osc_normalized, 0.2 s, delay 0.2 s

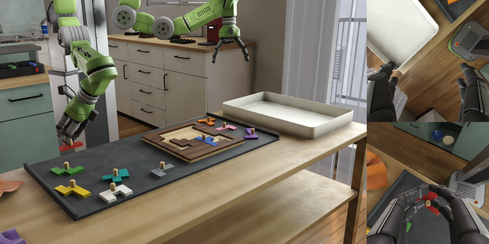R 272 -410 88, -54 -18 -82, -31 95 -1, 0, tips 18 -4 146, 18 9 147, -18 12 147, -18 -13 147. L 400 408 216, 9 -7 -99, -85 -52 -4, 126, tips 18 74 147, 18 -74 147, -18 -74 147, -18 74 147. Base. Camera 1186 -1064 484, -55 77 -32, 82 58 -2

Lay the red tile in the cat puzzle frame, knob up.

[0.163, 0.091, 0.009, -0.001, 0.001, 0.238, 1.00, 0.000, 0.000, 0.000, 0.000, 0.000, 0.000, 0.000, 0.000, 0.000, 0.000, 0.000, 0.000, 0.002, 0.000, -0.001, 0.000, 0.000, 0.000, -1.00, 0.000, 0.000, 0.000, 0.000, 0.000, 0.000, 0.000, 0.000, 0.000, 0.000, 0.000, 0.000, 0.000, 0.000, 0.000]
